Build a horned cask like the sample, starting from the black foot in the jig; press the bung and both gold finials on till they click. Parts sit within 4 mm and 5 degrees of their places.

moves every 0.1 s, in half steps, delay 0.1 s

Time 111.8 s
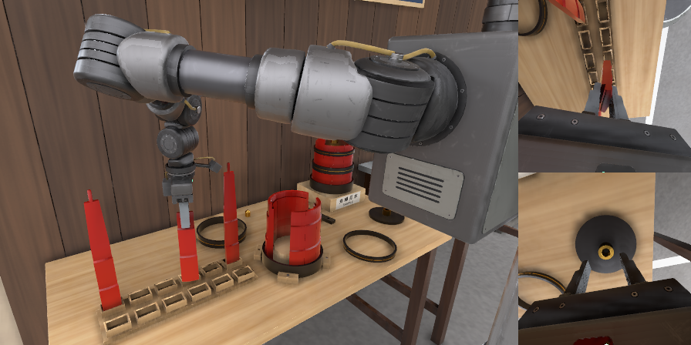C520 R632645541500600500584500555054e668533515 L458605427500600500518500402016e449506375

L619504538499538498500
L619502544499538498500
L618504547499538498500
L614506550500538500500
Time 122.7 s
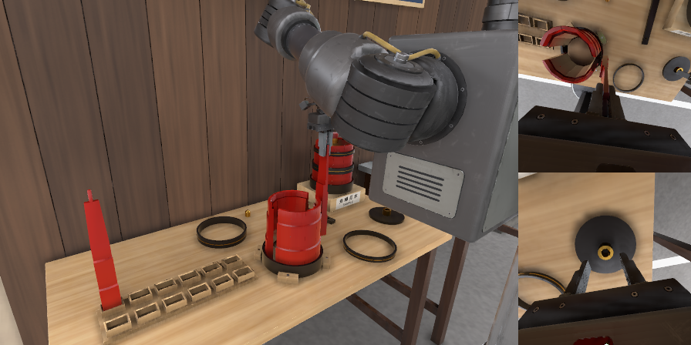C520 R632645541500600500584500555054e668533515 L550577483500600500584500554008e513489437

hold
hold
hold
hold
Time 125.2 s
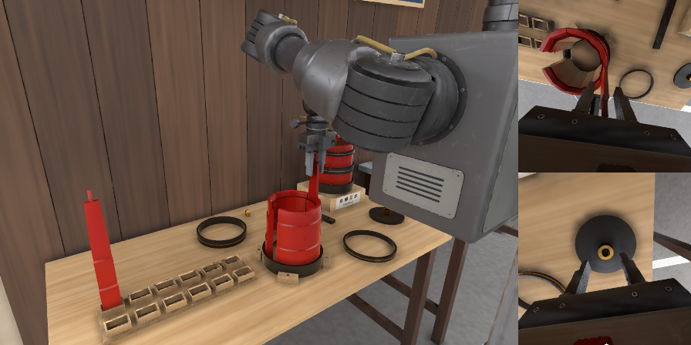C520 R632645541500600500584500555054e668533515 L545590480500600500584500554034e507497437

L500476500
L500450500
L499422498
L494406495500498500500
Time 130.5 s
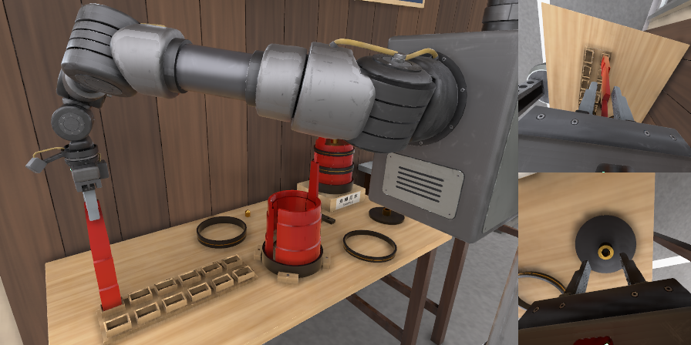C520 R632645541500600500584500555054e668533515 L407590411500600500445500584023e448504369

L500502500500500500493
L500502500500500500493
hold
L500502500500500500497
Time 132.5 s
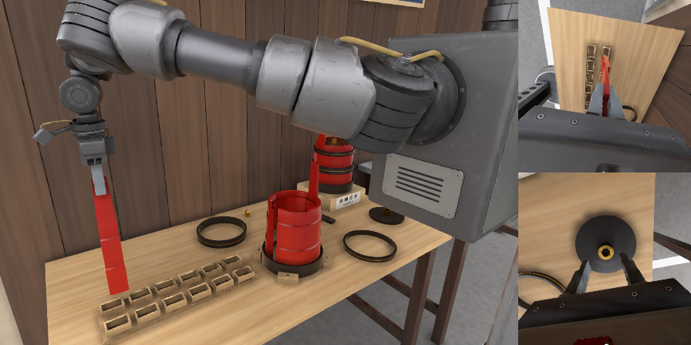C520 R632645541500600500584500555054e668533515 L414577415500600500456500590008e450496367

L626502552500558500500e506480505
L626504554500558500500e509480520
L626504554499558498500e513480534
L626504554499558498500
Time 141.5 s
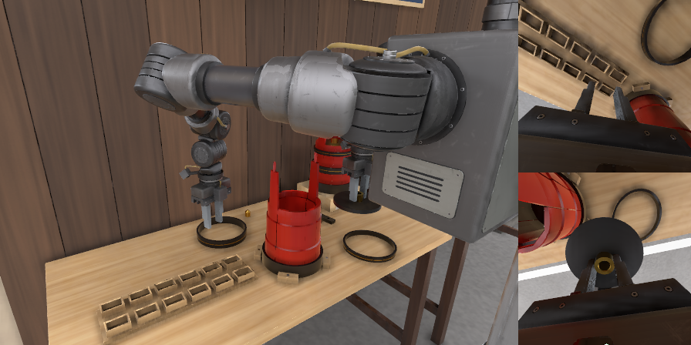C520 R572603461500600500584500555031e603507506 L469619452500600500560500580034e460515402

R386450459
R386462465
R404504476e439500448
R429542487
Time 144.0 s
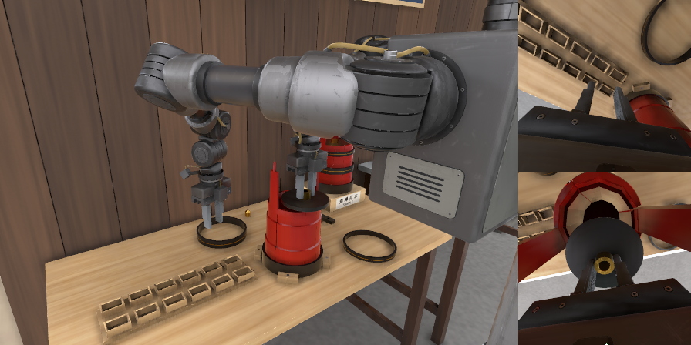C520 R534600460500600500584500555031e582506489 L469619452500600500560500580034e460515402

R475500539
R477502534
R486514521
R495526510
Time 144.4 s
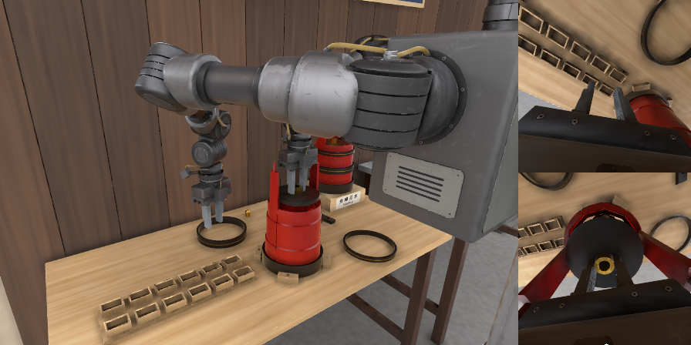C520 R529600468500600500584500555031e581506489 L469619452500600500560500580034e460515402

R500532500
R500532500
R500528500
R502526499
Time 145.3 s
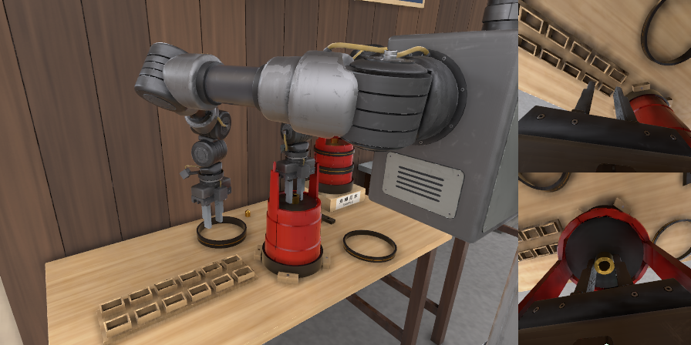C520 R528609470500600500584500555031e580512489 L469619452500600500560500580034e460515402

hold
hold
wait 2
R501498497
R501478497
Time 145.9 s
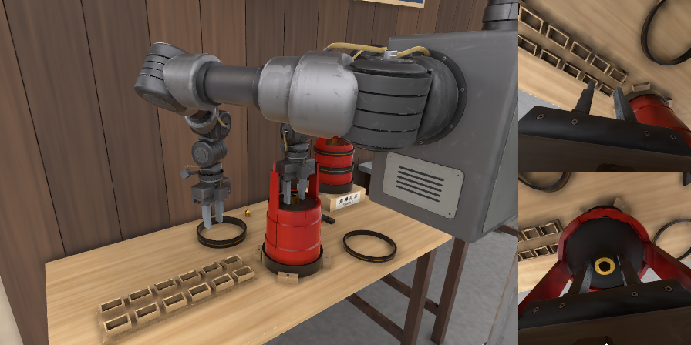C520 R528609470500600500584500555046e580512488 L469619452500600500560500580034e460515402

R500452500
R501420502e510436499
R502396499
R502378499
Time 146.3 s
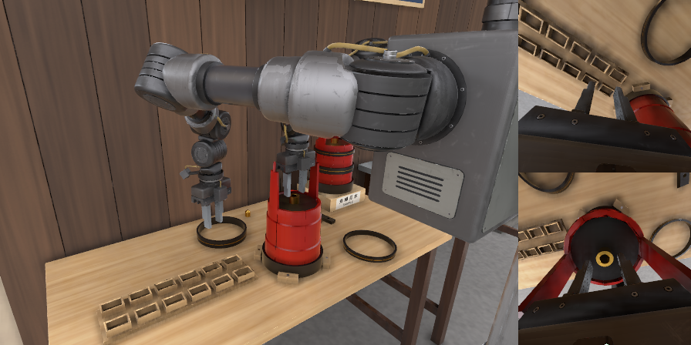C520 R528600470500600500584500555046e581506489 L469619452500600500560500580034e460515402

R507374502500502500500e524402488
R524378509500506500500e540396494
R548390518500512500496e559406508
R579418531499520498500e581428531
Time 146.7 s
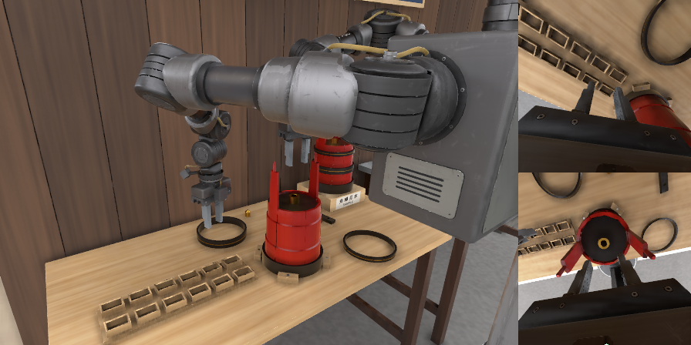C520 R530576470499600500585500553046e586487487 L469619452500600500560500580034e460515402

R603450541499528498500e597442541
R618478548499532498500e609464552
R623494549500532500500e614482554
R623502549500532500500e616498555
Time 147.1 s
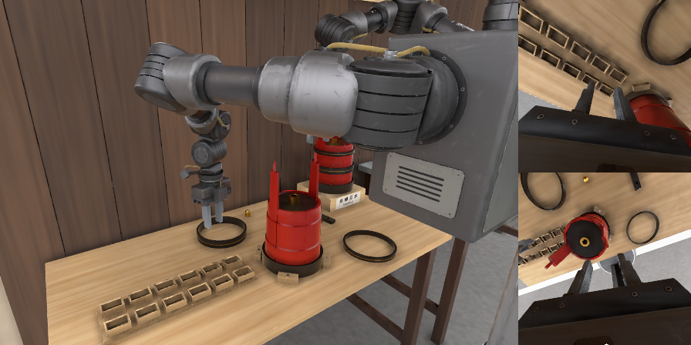C520 R548564477500600501592500538046e604475495 L469619452500600500560500580034e460515402

R622504547499532498500e618502547
R622502547499532498500e622504539
R622502547499532498500e625506531
R623502549500532500500e629508524 L500500500
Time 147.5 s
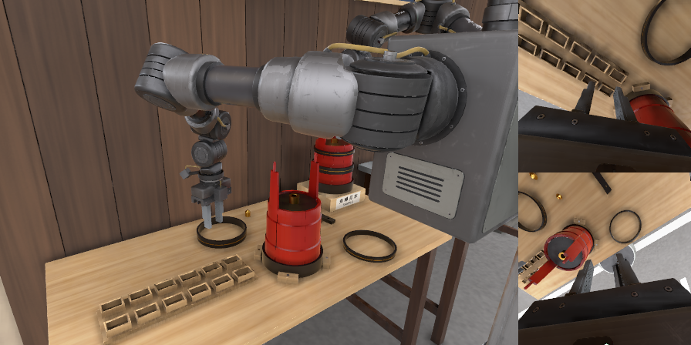C520 R571564487499600501598500518042e628475505 L469619452500600500560500580034e460515402

R623506549500532500500e629500509
R622516547499532498500e624500500
R615532543499530498500e614518502
R600560537499526498500e593546510
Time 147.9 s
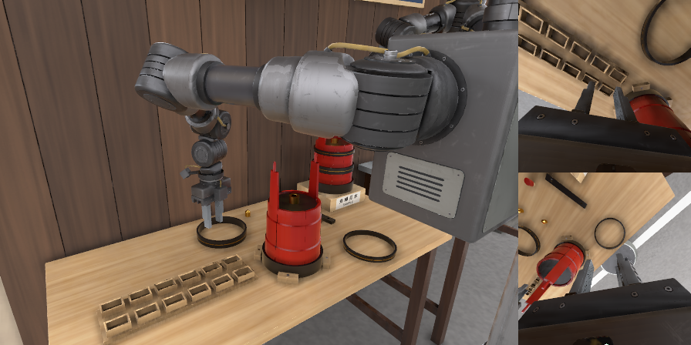C520 R595565497499600500600501496042e653475508 L469619452500600500560500580034e460515402

R580586533500522500500e570564516
R553610523500514500500e537584524
R530624514500508500500
R512630505
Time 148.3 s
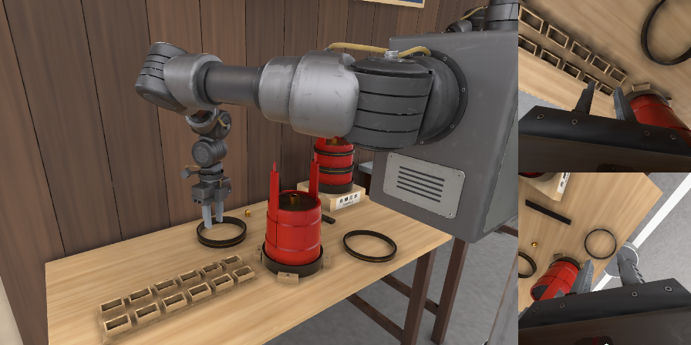C520 R612579503499600500598501481042e668487510 L469619452500600500560500580034e460515402

R503630501502502499500
R499624498
R499614498e484592516
R500592500e492580509
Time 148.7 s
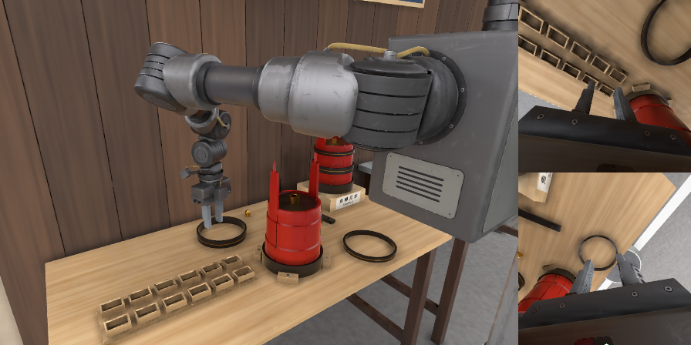C520 R613604504500600500598500479042e665505516 L469619452500600500560500580034e460515402

R500566500e493556504
R500534500
hold
R500502500
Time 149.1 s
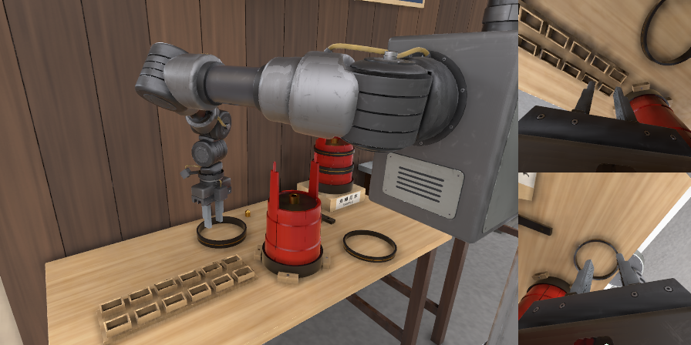C520 R613618504500600500598500479042e663517517 L469619452500600500560500580034e460515402

hold
R500502500
hold
hold
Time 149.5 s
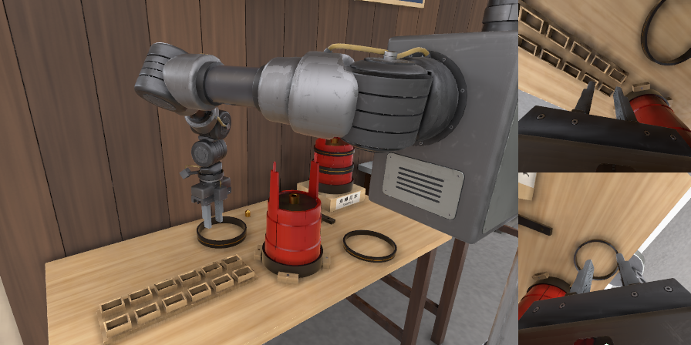C520 R613619504500600500598501479042e664517517 L469619452500600500560500580034e460515402

R498502501
hold
hold
hold
B504500503
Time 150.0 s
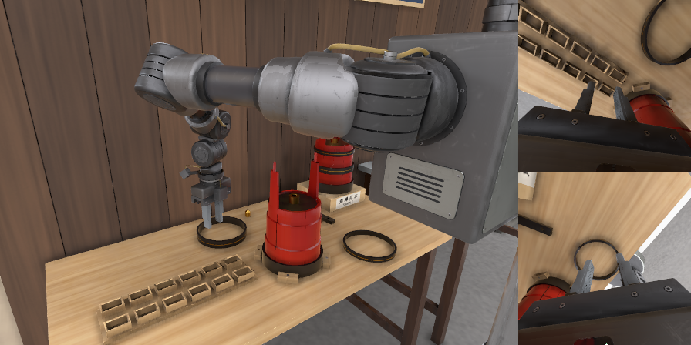C520 R613619504500600500598501479042e663517517 L469619452500600500560500580034e460515402

B515500510
R498502501 B530501521
B544501530
R490506507 B553502536
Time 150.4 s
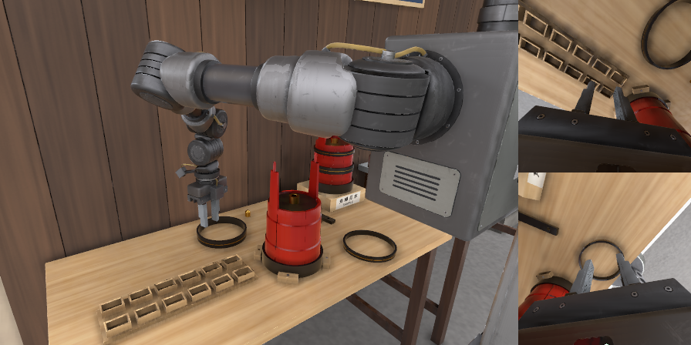C520 R607618508499600501598501482042e656517524 L464618452499600501558500581034e456515402

L493510504 B555502537
B553502536
R503498495 B545501529
R505498494 L505496494 B532501521
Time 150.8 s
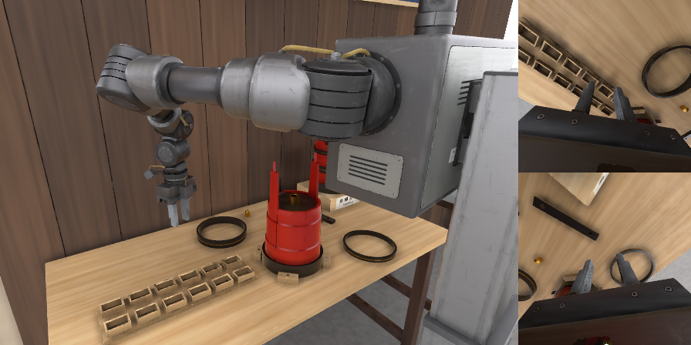C520 R577619527500600500600500493042e626517546 L441619456500600500549500587034e440515404

B516500511
R507500496 L506496498
hold
hold
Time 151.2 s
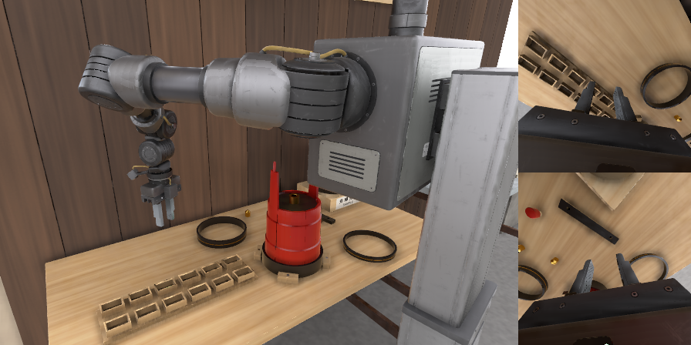C520 R566619533500600500600500497042e613517554 L433619456500600500545500589034e434515405

hold
hold
hold
hold
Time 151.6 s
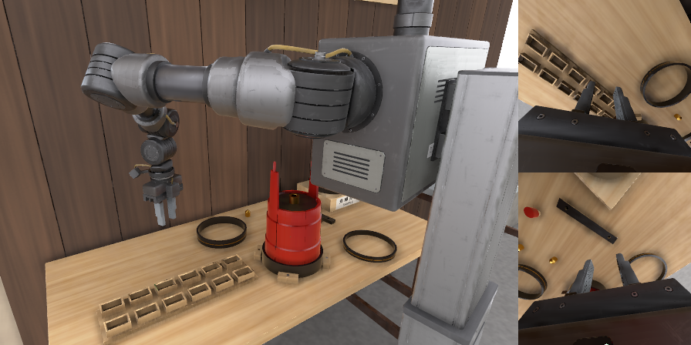C520 R567619533500600500600500496042e614517554 L434619456500600500545500589034e434515405

R504500499
hold
hold
L510518518
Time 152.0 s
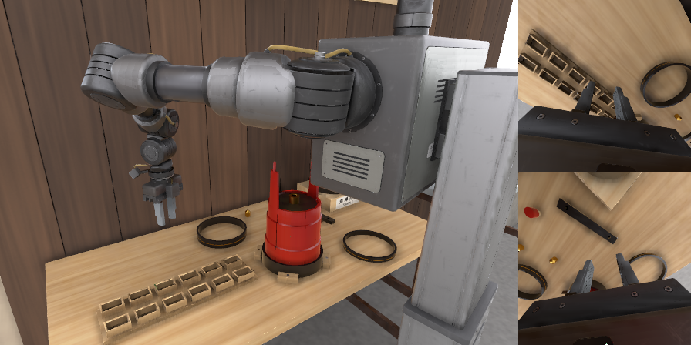C520 R567618533499600500600501496042e614517554 L434618456500600500545500589034e434515405

L524532534
L543552558
L553564575
L563574585
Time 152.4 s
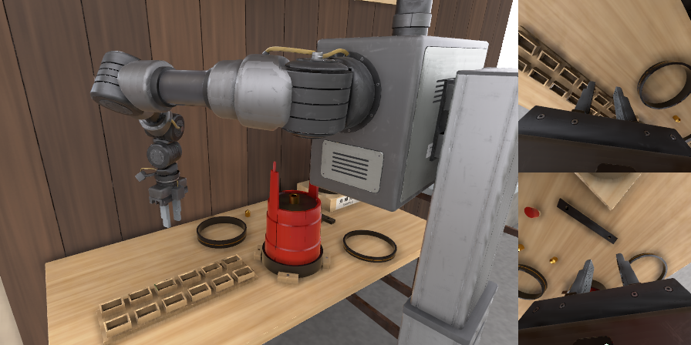C520 R567618533500600500600500496042e614517554 L438624462500600500545500589034e437519411

L563578587
L560576584
L556570579
L547554563
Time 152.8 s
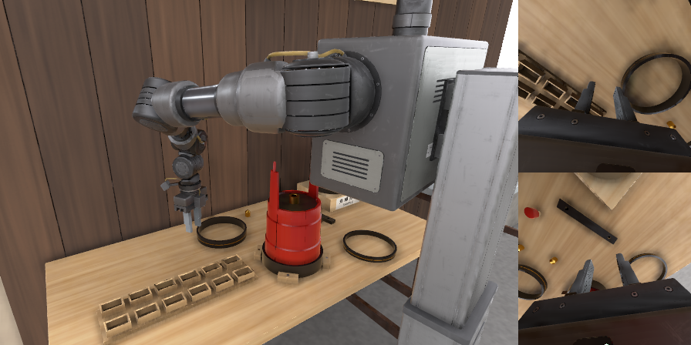C520 R567619533500600500600500496042e614517554 L450638479500600500545500589034e449533429

L533538544
L515520522
hold
L500504500
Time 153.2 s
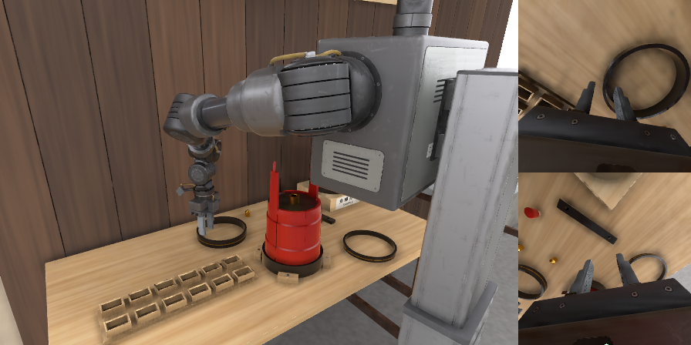C520 R567619533499600500600501496042e614517554 L457646488500600500545500589034e460541438

hold
hold
hold
hold
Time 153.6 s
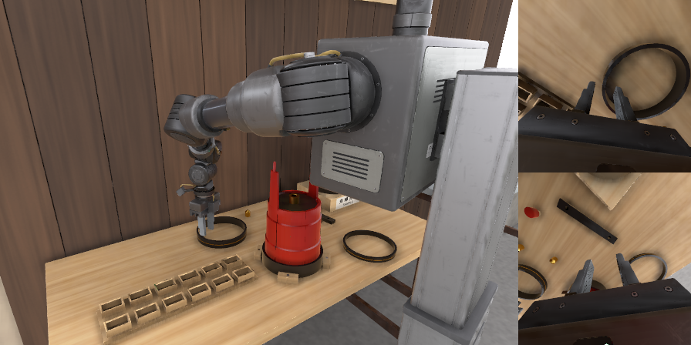C520 R567619533500600500600501496042e614517554 L457647488500600500545500589034e460541438

hold
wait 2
L500516500
L500532500
L500548500
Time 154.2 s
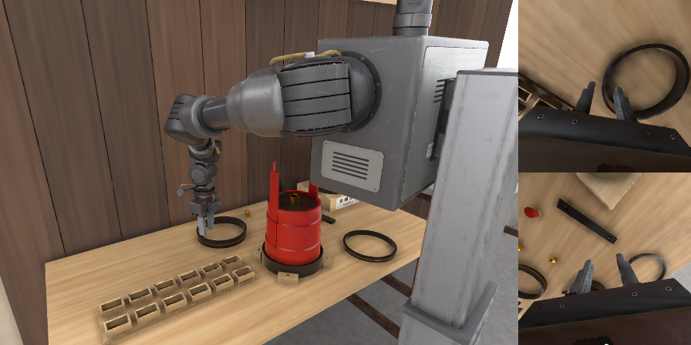C520 R567619533499600500600501496042e614517554 L457647488500600500545500589034e460541438

L498550501
L499548498
L501538497
L499522498
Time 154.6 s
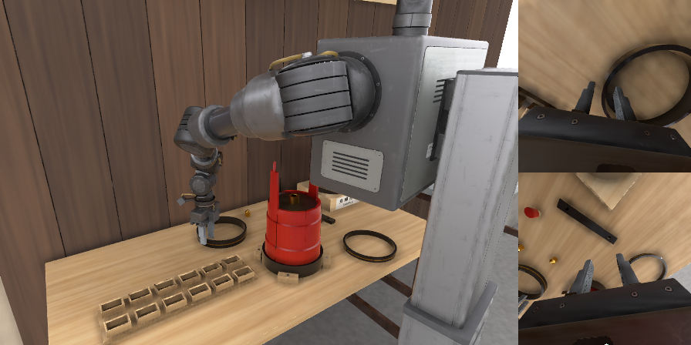C520 R567619533500600500600501496042e614517554 L457656488500600500545500589034e466549440

L500510500
hold
hold
hold
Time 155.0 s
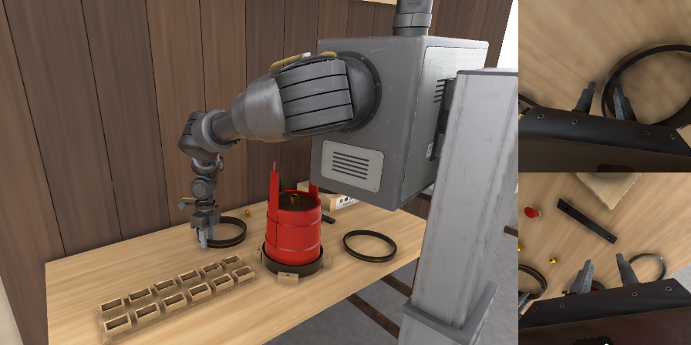C520 R567619533499600500600501496042e614517554 L457659488500600500545500589034e467552440

L500502500500498500466
hold
hold
hold
hold
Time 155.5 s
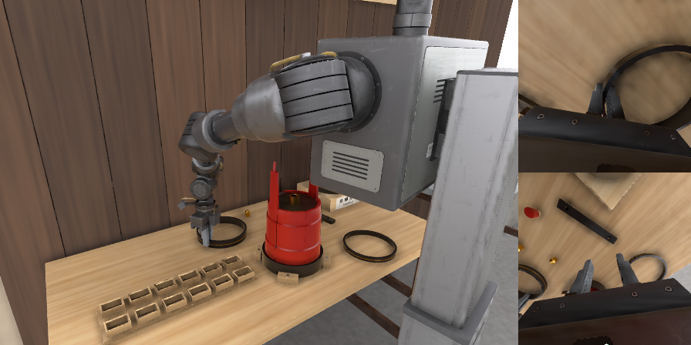C520 R567619533499600500600501496042e614517554 L457659488500600500545500589007e467552440

hold
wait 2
R494506489495500516500 L499476498
R490514476489500533500 L499448498
R485518452483500554500 L498410501
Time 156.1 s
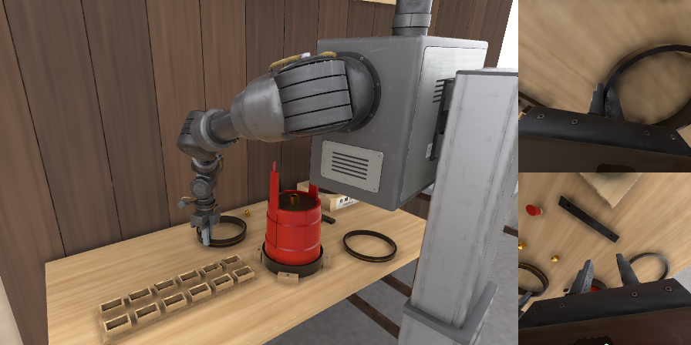C520 R566619532494600498600506496042e616517554 L457657488500600500545500590006e467551440

R482518430478498568500 L503386501
R479510408476494577500 L502368499
R481500395479490578500 L502364499
R484488383486486580500 L499364498
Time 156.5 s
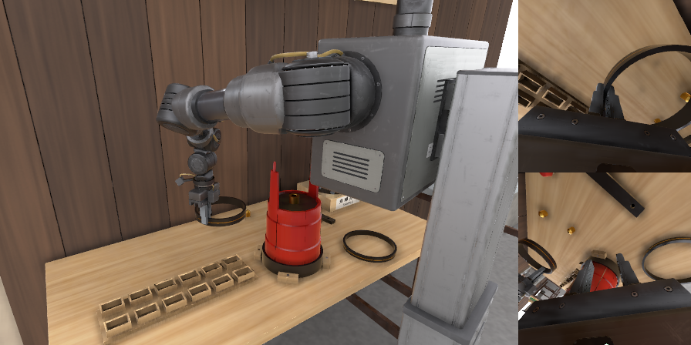C520 R562622517453587483588547495042e643529550 L457634488499600501545500589006e456535436

R488478382493486582500e580566449 L497364499
R498468381501490584500e555570455 L499362498499502498500
R507458384508498586500 L506362500499506498500
R519454389513512582500 L516368499499514498500
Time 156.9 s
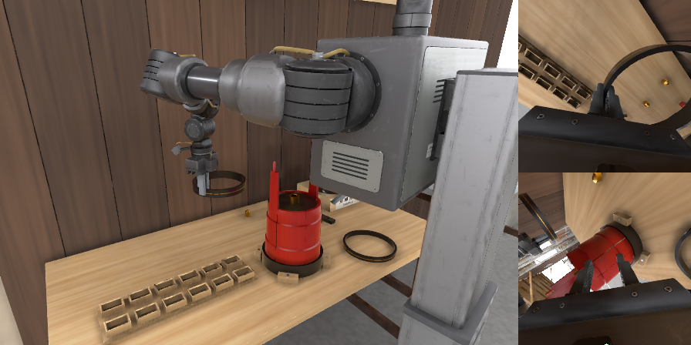C520 R561617494418551474553585499042e659542541 L457607488500600501546499589006e451516432

R525452393516526577500 L526376496500522500500e512400492
R523454400511536562500 L544382492498536501500e520394490
R513456410503542549500 L561386487498552501500e526398490
R491470440499532530500 L579404485499568498500e527418493
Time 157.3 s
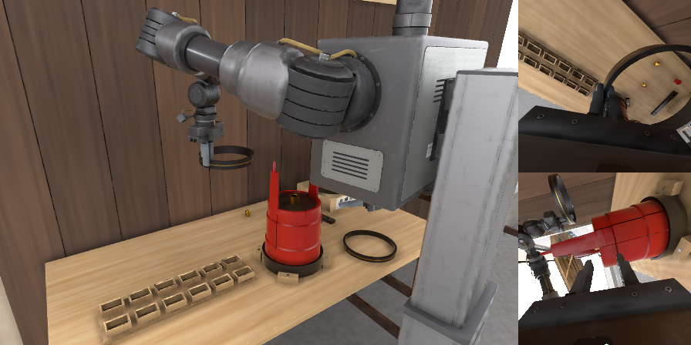C520 R565608474401510492510600502042e661566528 L463583487500600500561500579006e452497430

R470488472499518515500 L589426484499580498500e530430497
R467498494 L596450486499586498500
R481502500 L599470487499586498500
L602484484499586498500
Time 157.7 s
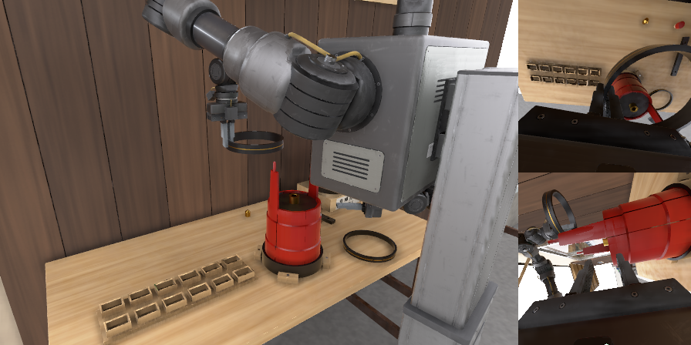C520 R560605469400500503500600500042e657582516 L480569484500600500593500536006e458482429

L601488482500586500500
L599490481500584500500
R500502500 L593494483499580498500
L572504488499562498500
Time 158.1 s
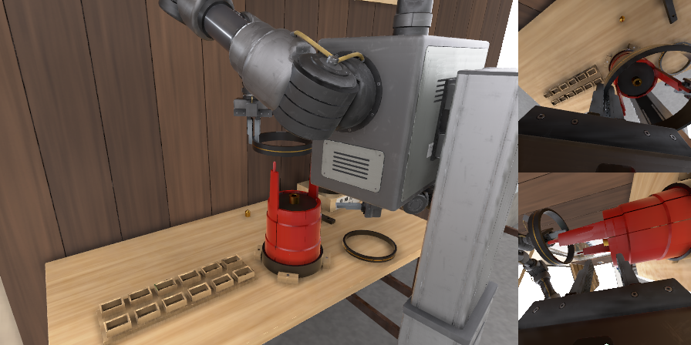C520 R560605469400500503500600500042e657583516 L500566481499600500598501479006e466476433

L546514494499542498500
L522516497499520498500
hold
hold
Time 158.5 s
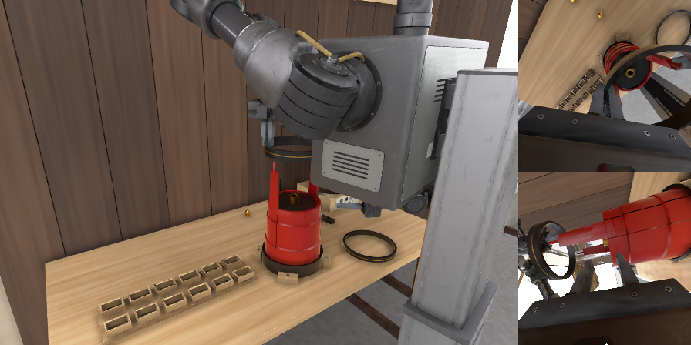C520 R560605469400500503500600500042e657583516 L508568480500600500589500455006e471475436

hold
hold
hold
hold
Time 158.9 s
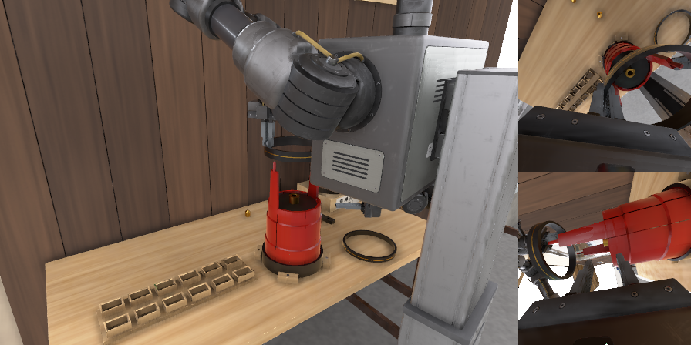C520 R560605469400500503500600500042e657582516 L508568480500600500589500455006e470476436

hold
L499512498
L501526497e499510504
L502540499
L503546501
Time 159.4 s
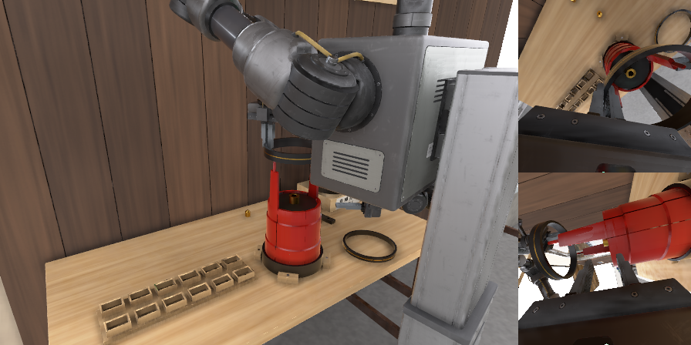C520 R560605469400500503500600500042e657583516 L508570480500600500589500455006e470477437

L500552500
L500556500
L499562498502500499500
L500564500
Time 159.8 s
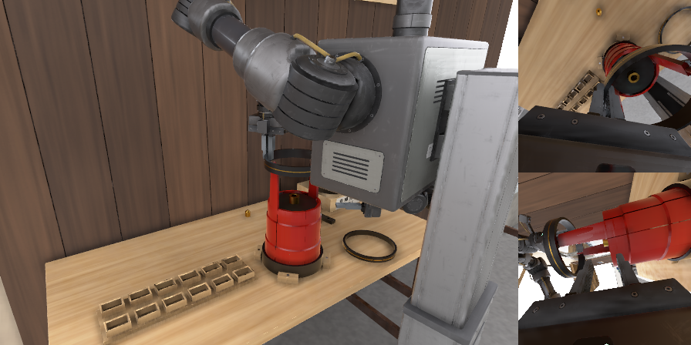C520 R560605469400500503500600500042e657583516 L509580480500600500589500455006e470483440

L501568497
L500570500
L502568499
L500564500
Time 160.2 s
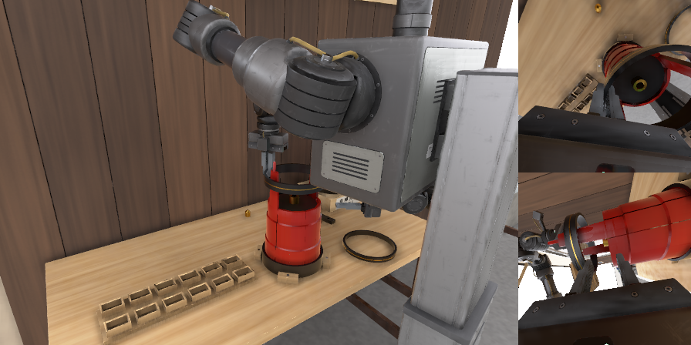C520 R560605469400500503500600500042e657583516 L509593480500600500589500455006e469493444

L500552500
L499542498
L501530497
L500526500
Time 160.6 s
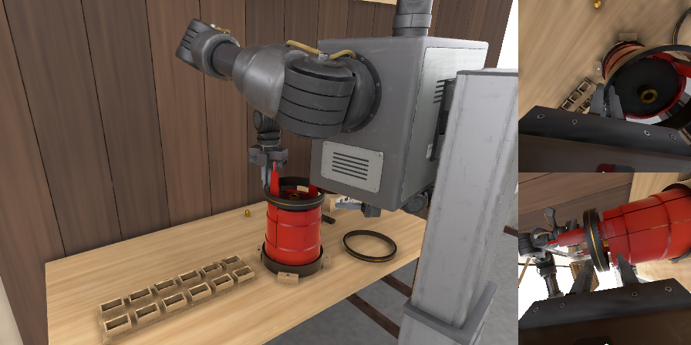C520 R560605469400500503500600500042e657583516 L509603480500600500589500455006e469501446

L500516500e506504505
L500508500e505496503
Le503496501
hold
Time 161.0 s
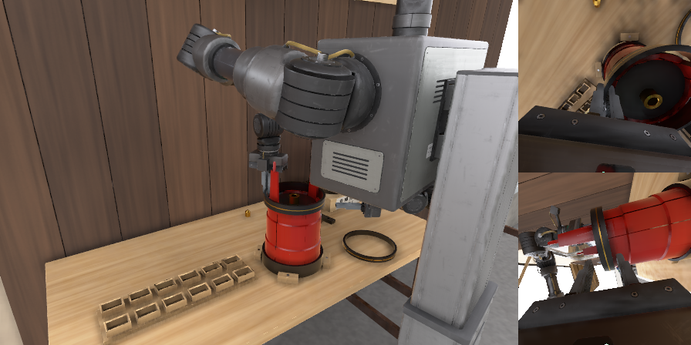C520 R560605469400500503500600500042e657583516 L509607480500600500589500455006e470503447

hold
R479502500
R460502500
R448500500
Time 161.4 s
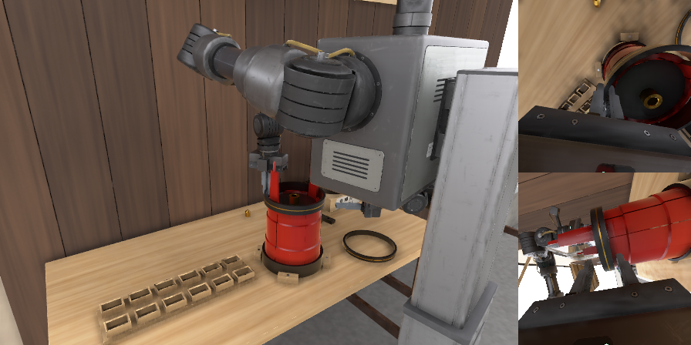C520 R559606469400500503500600500042e656583516 L509607480500600500589500455006e470503447

R452500501
R469500501
hold
hold
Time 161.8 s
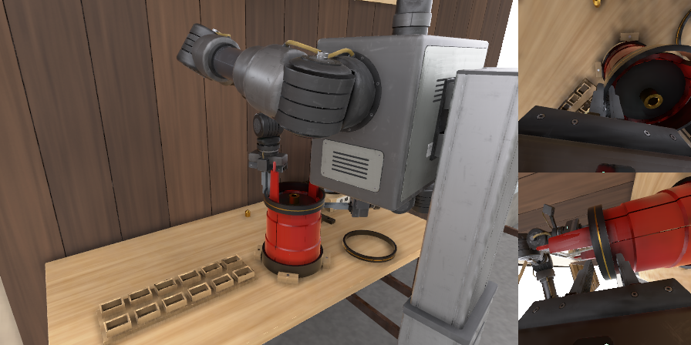C520 R550605469400500503500600500042e650586516 L508607480500600500589500455006e470503447

R501502497500500500460
R499502498500500500460
R499502498499500498460
hold
